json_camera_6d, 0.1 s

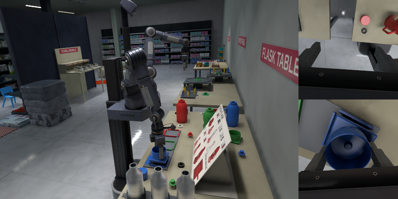R 55 296 1106, 6 95 31, 23 29 -93, 80. L 325 -283 1775, 6 95 30, -30 31 -90, 110. Base. Camera 690, -6 -95 -30
{"right": {"position": [0.055, 0.296, 1.106], "rotation": [0.971, -0.129, 0.200, 0.229, 0.285, -0.931], "gripper": 0.080}, "left": {"position": [0.325, -0.283, 1.775], "rotation": [0.952, 0.036, -0.304, -0.300, 0.306, -0.904], "gripper": 0.110}, "base": [0.000, 0.000, 0.000]}

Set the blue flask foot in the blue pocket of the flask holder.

{"right": {"position": [0.055, 0.297, 1.104], "rotation": [0.971, -0.125, 0.202, 0.230, 0.275, -0.934], "gripper": 0.074}, "left": {"position": [0.325, -0.283, 1.775], "rotation": [0.952, 0.035, -0.304, -0.300, 0.306, -0.903], "gripper": 0.110}, "base": [0.000, 0.000, 0.000]}
